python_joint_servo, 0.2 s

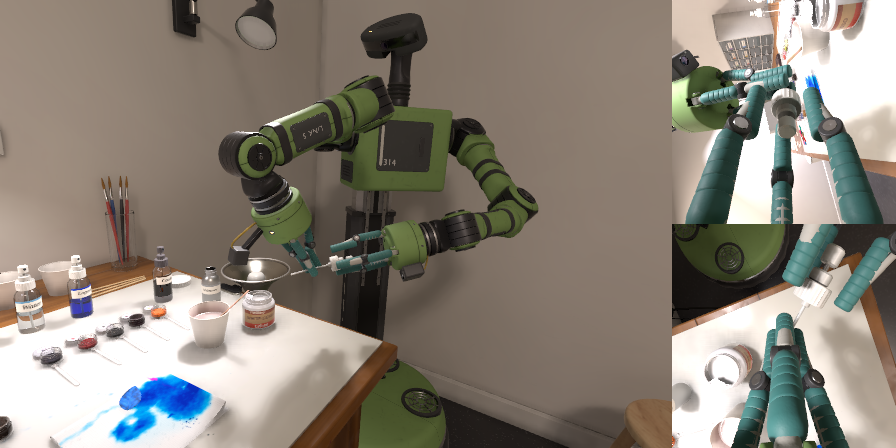R joints 101 -8 117 76 72 101 -28, 456 -307 132, -26 48 -84, 59 77 25, 7. L joints 56 3 -73 70 116 -35 46, 461 -255 142, -7 -97 -25, -37 25 -89, 36. Torso joints 669. Camera 1050 -420 353, -94 24 -23, 24 97 5
right.servo_j([1.763, -0.139, 2.044, 1.329, 1.251, 1.769, -0.492])
right.gripper.move(0.007)
left.servo_j([0.979, 0.050, -1.273, 1.229, 2.032, -0.616, 0.802])
left.gripper.move(0.036)
torso.move(0.669)

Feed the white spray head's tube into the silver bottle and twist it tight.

right.gripper.move(0.000)
left.servo_j([0.978, 0.042, -1.274, 1.221, 2.029, -0.613, 0.801])
